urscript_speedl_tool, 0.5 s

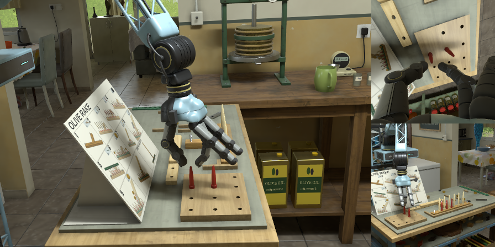R -9 446 953, 10 99 -4, 92 -11 -37, 23, tips 0 -24 176, 30 123 159, 0 22 178, -30 125 157. Base. Camera 565, -2 34 94, 100 5 0

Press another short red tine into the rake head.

speedl(in_tool([0.000, -0.011, 0.078, 0.00, 0.00, 0.00]), a=5)
rq_move(233)
set_thumb([0.000, 0.003, 0.000])
set_index([0.000, -0.003, 0.002])
set_middle([0.000, -0.005, 0.000])
set_ring([0.000, 0.000, -0.002])
set_base([0.000, 0.000, 0.000])
